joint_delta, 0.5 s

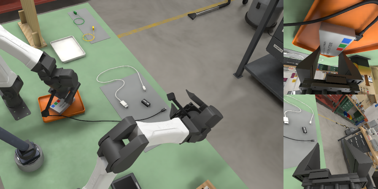R joints -8 20 97 12 37 94, 545 -204 207, 57 73 -38, 66 -14 74, 75. L joints 45 -15 142 40 116 63, 242 173 16, 45 17 -88, -35 94 0, 56. Camera -55 -616 1035, 45 47 -76, 79 -61 9

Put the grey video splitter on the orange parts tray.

R500500500500500500499 L502500502487500501516
